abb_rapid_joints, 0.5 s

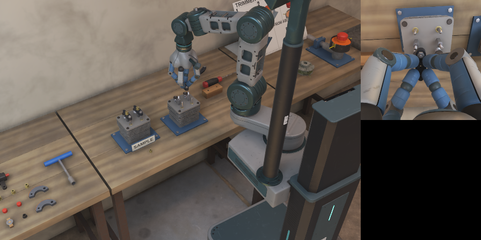R joints -30 3 -9 122 0 66 -20, 449 207 1004, 1 1 -100, 68 73 1, 14, tips 0 -17 156, 17 0 156, 0 16 156, -16 0 155. Torso joints 568. Base. Camera -764 876 2018, 66 -35 -66, -49 -87 -2
MoveAbsJ [-30.0,3.3,-9.1,122.1,-0.2,66.2,-20.0], vmax, fine, tool0;
g_MoveTo 13.9;
Set_thumb [0.0,-17.3,155.9];
Set_index [17.0,0.0,156.0];
Set_middle [0.0,15.6,155.5];
Set_ring [-16.2,0.0,155.3];
Set_torso [567.8];
Set_base [0.0,0.0,0.0];

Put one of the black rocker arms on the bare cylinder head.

MoveAbsJ [-29.7,2.5,-12.8,127.4,0.2,65.4,-22.7], vmax, fine, tool0;
g_MoveTo 0.0;
Set_thumb [0.0,-9.9,152.1];
Set_index [4.5,0.0,149.4];
Set_middle [0.0,4.1,149.1];
Set_ring [-4.7,0.0,149.0];
Set_base [0.2,0.0,0.0];
